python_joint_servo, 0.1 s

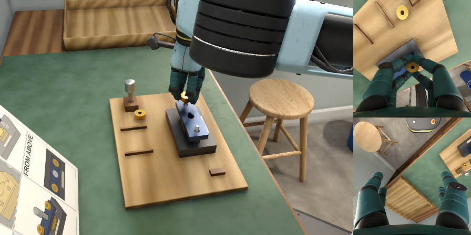R joints 128 30 -108 80 -59 98 137, 499 -147 1115, 0 0 -100, 0 100 0, 112, tips 19 -66 131, 19 66 131, -19 66 131, -19 -66 131. L joints 109 46 -115 112 98 -75 160, 439 172 893, 0 0 -100, 15 -99 0, 0, tips 19 6 130, 19 -5 131, -19 -5 131, -19 6 131. Torso joints 645. Camera 179 743 1334, 34 -70 -63, -88 -47 4
right.servo_j([2.232, 0.518, -1.889, 1.389, -1.022, 1.708, 2.388])
right.gripper.move(0.112)
right.move_thumb(0.019, -0.066, 0.131)
right.move_index(0.019, 0.066, 0.131)
right.move_middle(-0.019, 0.066, 0.131)
right.move_ring(-0.019, -0.066, 0.131)
left.servo_j([1.905, 0.806, -2.013, 1.950, 1.711, -1.309, 2.796])
left.gripper.move(0.000)
left.move_thumb(0.019, 0.006, 0.130)
left.move_index(0.019, -0.005, 0.131)
left.move_middle(-0.019, -0.005, 0.131)
left.move_ring(-0.019, 0.006, 0.131)
torso.move(0.645)

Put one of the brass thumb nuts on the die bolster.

left.servo_j([1.892, 0.804, -2.019, 1.948, 1.698, -1.296, 2.800])
left.move_thumb(0.019, -0.003, 0.126)
left.move_index(0.019, 0.011, 0.123)
left.move_middle(-0.019, 0.011, 0.123)
left.move_ring(-0.019, -0.010, 0.123)
